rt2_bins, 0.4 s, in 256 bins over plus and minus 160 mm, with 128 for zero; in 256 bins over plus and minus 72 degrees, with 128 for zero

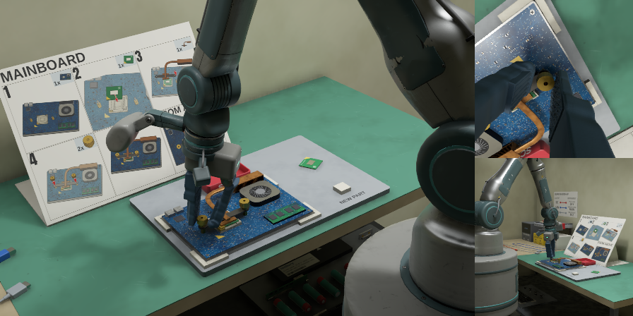R 400 287 56, 9 14 -99, 51 85 16, 22. Camera -555 439 710, 85 -20 -49, -26 -96 -5

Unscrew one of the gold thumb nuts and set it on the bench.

0 126 138 128 128 128 128 192
